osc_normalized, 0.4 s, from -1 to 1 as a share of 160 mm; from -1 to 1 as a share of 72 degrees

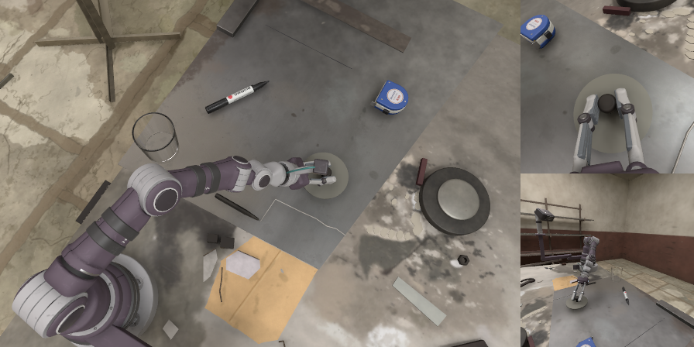R 415 -231 39, 57 -54 -61, -69 -73 0, 20. Camera 127 -210 801, 28 11 -95, 50 -87 4

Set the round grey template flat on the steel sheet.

[-0.211, 0.499, 0.067, -0.002, -0.001, 0.140, 1.00]
